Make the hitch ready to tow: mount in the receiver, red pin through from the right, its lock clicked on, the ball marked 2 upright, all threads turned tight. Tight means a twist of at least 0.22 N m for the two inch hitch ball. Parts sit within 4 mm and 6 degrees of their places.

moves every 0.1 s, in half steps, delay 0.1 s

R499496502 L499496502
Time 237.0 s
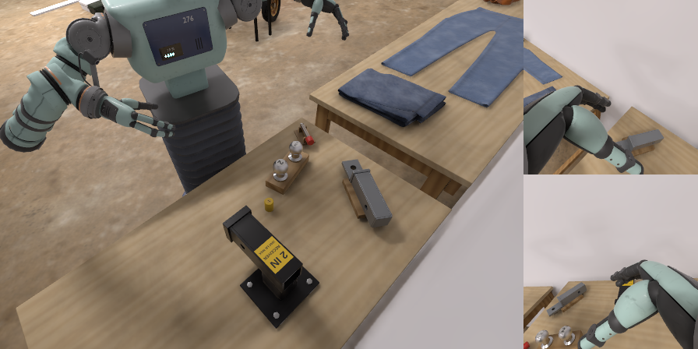C550 R439596373570555546555498417081t513490603i518589604m503590605e338617388 L537584437505564423403484481081t513510603i518411604m503411605e539549534

L500496503
L509498502499498502500
L520500501495496506500
L533504499494492510500
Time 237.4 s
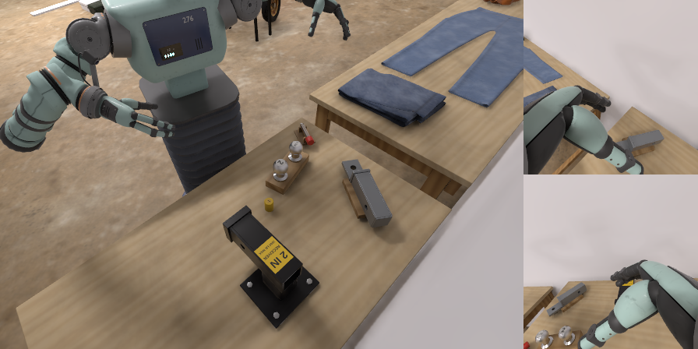C550 R439596373570555546555499417081t513490603i518589604m503590605e338617388 L538584436505564423404483480081t513510603i518411604m503411605e539550534

L548510496494490513500
L558516494493488518500
L565528491493486520500e521544497
L568544487495488522500e527558486
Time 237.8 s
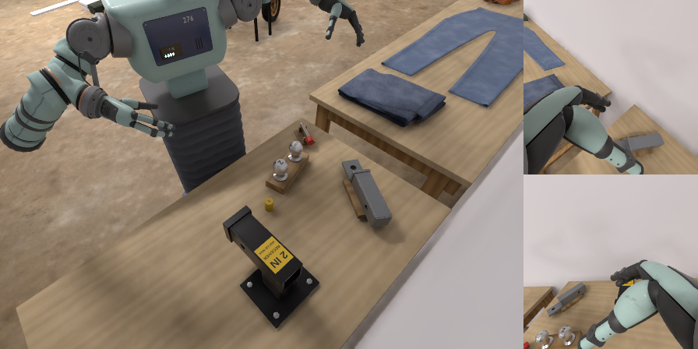C550 R439596373570555546555499417081t513490603i518589604m503590605e338617388 L550587435503560420409470473081t513510603i518411604m503411605e543557535

L567560476498490524500e532566474
L561578468501492524500e531566466
L547594456505496522500e530562452
R497498503 L533606445509500521500e529562438
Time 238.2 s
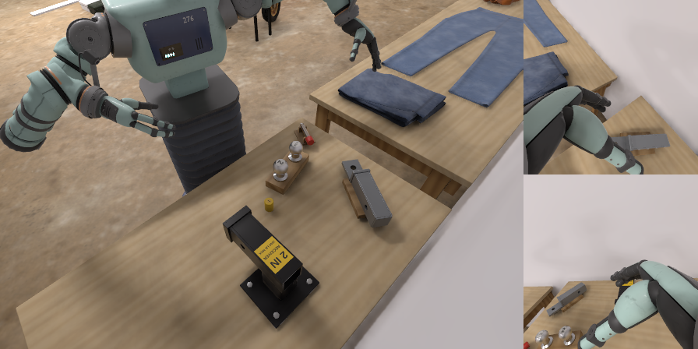C550 R440596373570555546555499417081t513490603i518589604m503590605e338617388 L564603428497560420418453468081t513510603i518411604m503411605e549571530

L517616436516504516500e526556425
L501620430521510510500e520546407
L487616429522514502500e513534404
L478608432524518496500e505522397
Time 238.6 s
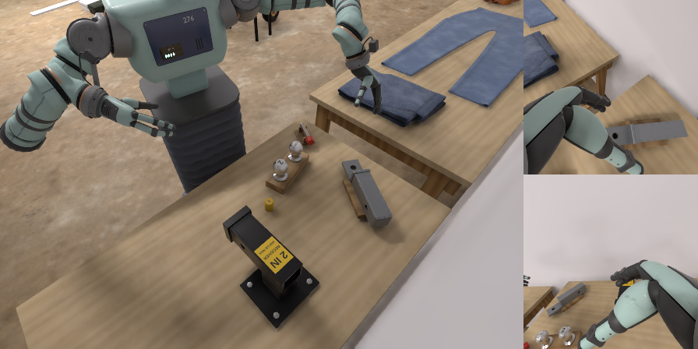C550 R440596373570555546555499417081t513490603i518589604m503590605e338617388 L567630413486569429421449466081t513510603i518411604m503411605e555583513

L479594438526520488500e498510397
L484578445527522481500e491498399
L492560454526522475500e486488405
L502540460524522471500e481482414
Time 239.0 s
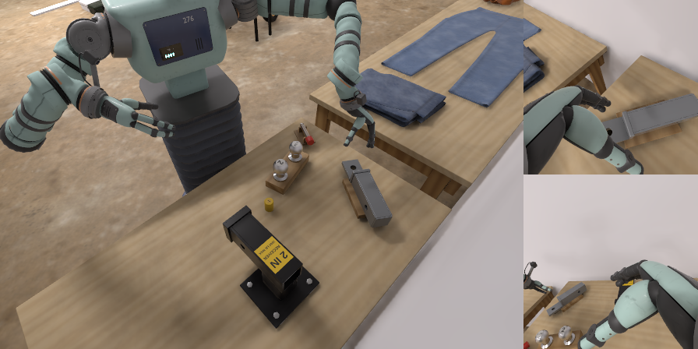C550 R439596373570555546555499417081t513490603i518589604m503590605e338617388 L563651401484583447412463470081t513510603i518411604m503411605e555586491

L510524466520520470500e477478421
L516508472517516470500e476474433
L519498477515514473500e477476444
L518492481511512478500e481482458
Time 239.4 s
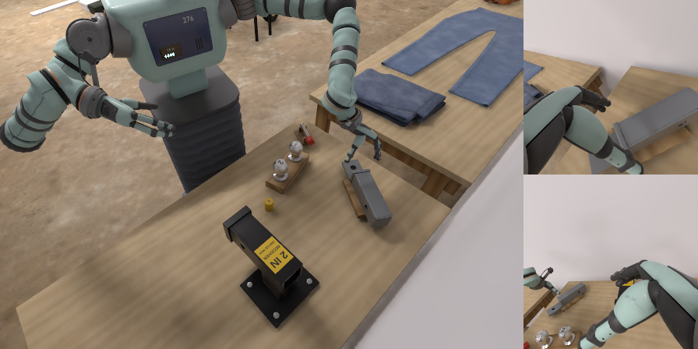C550 R439596373570555546555499417081t513490603i518589604m503590605e338617388 L566657394495592461403486479081t513510603i518411604m503411605e550581474

L515490489507508482500e486490470
L509492495503504490500e491494482
L504494498
hold
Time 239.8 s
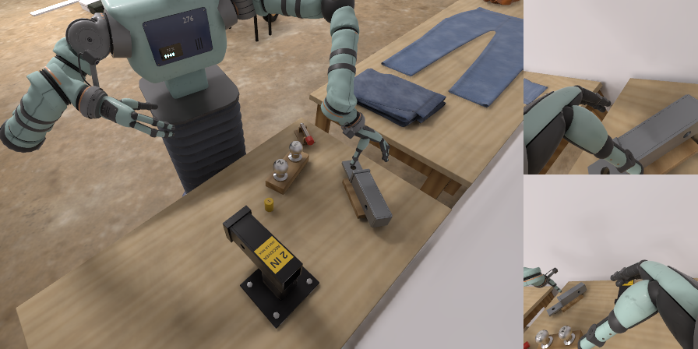C550 R439596373570555546555499417081t513490603i518589604m503590605e338617388 L570656391505594466401500485081t513510603i518411604m503411605e547578467

hold
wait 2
L497496503
L499494504
L499494504
